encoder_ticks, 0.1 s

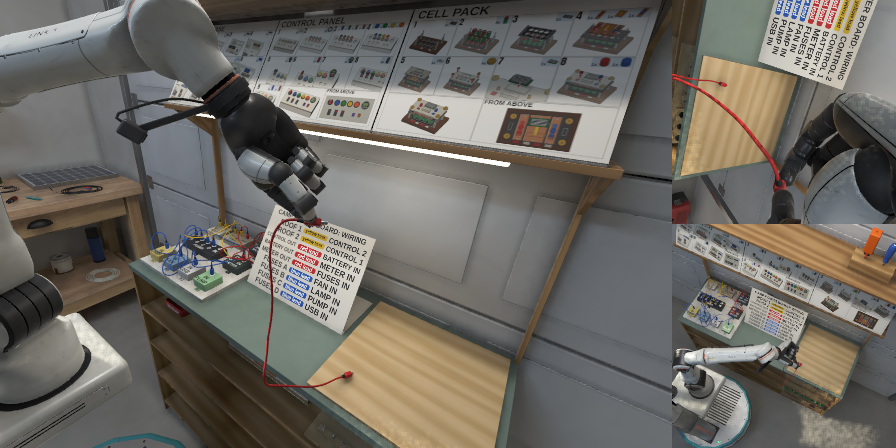R joints 65 -3 81 -140 -79 75, 338 -522 482, 8 -82 -56, 71 44 -55, 0, tips 24 52 154, 27 79 156, 9 64 89, -15 61 79, -31 59 72. Torso joints 489. Base. Camera 6 -764 662, 77 49 -40, 56 -83 6
2784,2019,2965,454,1147,2907,0,24,52,154,27,79,156,9,64,89,-15,61,79,-31,59,72,489,0,0,2048

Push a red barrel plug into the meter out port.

2782,2017,2953,432,1129,2935,0,26,63,149,28,70,152,9,64,89,-15,62,79,-30,59,73,489,0,0,2048
